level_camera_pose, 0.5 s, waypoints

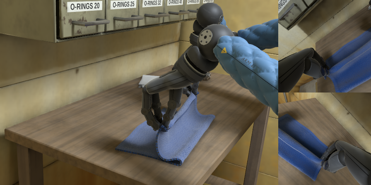R 174 301 977, 35 92 -15, -85 38 37, 0, tips 18 42 122, 24 58 125, 6 56 124, -13 51 121. L 66 300 729, 0 100 0, 92 0 -40, 0, tips 17 -37 125, 24 -53 126, 6 -51 125, -13 -48 121. Camera 1222, 2 31 95, 100 -5 0
R543575494535592485415538537000t500500500i500500500m500500500r500500500 L517575432500600500592500460000t500500500i500500500m500500500r500500500

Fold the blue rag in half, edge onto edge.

R533588499507600496409508541000t503522490i499483493m500493496 L505588437500600500591500458000t504466484i498521491m500509495
